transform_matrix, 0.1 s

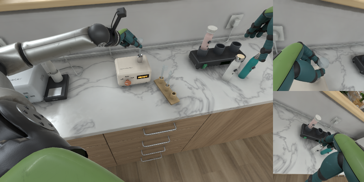R 615 0 1195, 0 0 -100, 89 46 0, 96, tips 15 -12 123, 21 106 124, 4 106 125, -13 107 122, -28 104 102. L 571 392 1055, 54 -54 -65, -67 -74 5, 0, tips 16 -37 125, 17 -57 125, 7 -45 63, -10 -43 56, -22 -42 51. Camera 109 46 1445, 49 38 -78, 62 -79 0
right matrix: -0.465 0.886 -0.001 0.615 0.886 0.465 0.000 0.000 0.000 0.000 -1.000 1.195; gripper: 0.096; thumb: 0.015 -0.012 0.123; index: 0.021 0.106 0.124; middle: 0.004 0.106 0.125; ring: -0.013 0.107 0.122; little: -0.028 0.104 0.102
left matrix: 0.507 -0.671 0.541 0.571 -0.407 -0.739 -0.536 0.392 0.760 0.051 -0.648 1.055; gripper: 0.000; thumb: 0.016 -0.037 0.125; index: 0.017 -0.057 0.125; middle: 0.007 -0.045 0.063; ring: -0.010 -0.043 0.056; little: -0.022 -0.042 0.051

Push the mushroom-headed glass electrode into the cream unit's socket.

right matrix: -0.464 0.886 0.000 0.615 0.886 0.464 0.000 0.000 0.000 0.000 -1.000 1.195
left matrix: 0.508 -0.671 0.540 0.571 -0.407 -0.739 -0.536 0.392 0.759 0.052 -0.649 1.054; thumb: 0.017 -0.039 0.124; index: 0.017 -0.055 0.125; ring: -0.011 -0.042 0.056
